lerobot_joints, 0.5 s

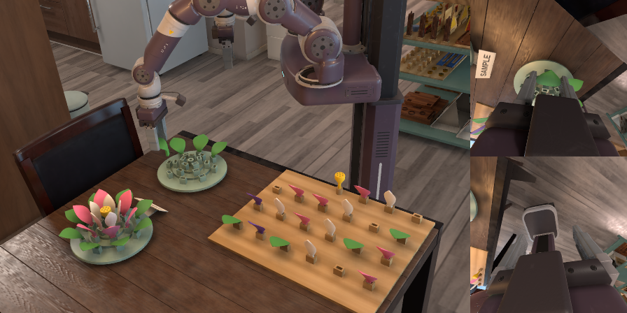R joints -11 8 17 130 0 25 11, 323 -137 211, 0 0 -100, 0 -100 0, 94. L joints 1 48 19 74 -2 39 -15, 532 199 104, -1 2 -100, -27 -96 -1, 48. Torso joints 707. Base. Camera 239 1498 872, 5 -84 -54, -100 -1 -7
{"right_j1.pos": -11.2, "right_j2.pos": 8.2, "right_j3.pos": 16.9, "right_j4.pos": 130.1, "right_j5.pos": -0.1, "right_j6.pos": 24.8, "right_j7.pos": 11.3, "right_grip.pos": 100, "left_j1.pos": 0.8, "left_j2.pos": 47.6, "left_j3.pos": 19.4, "left_j4.pos": 74.2, "left_j5.pos": -1.6, "left_j6.pos": 39.4, "left_j7.pos": -15.3, "left_grip.pos": 51, "t1.pos": 707.2, "forward.pos": 0.0, "left.pos": 0.0, "turn_left.pos": 0.0}

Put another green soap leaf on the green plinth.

{"right_j1.pos": -11.2, "right_j2.pos": 8.2, "right_j3.pos": 16.9, "right_j4.pos": 130.2, "right_j5.pos": -0.1, "right_j6.pos": 24.8, "right_j7.pos": 11.3, "right_grip.pos": 100, "left_j1.pos": 0.9, "left_j2.pos": 49.9, "left_j3.pos": 20.1, "left_j4.pos": 73.1, "left_j5.pos": -1.7, "left_j6.pos": 37.4, "left_j7.pos": -15.3, "left_grip.pos": 40, "t1.pos": 707.2, "forward.pos": 0.2, "left.pos": 0.0, "turn_left.pos": 0.0}
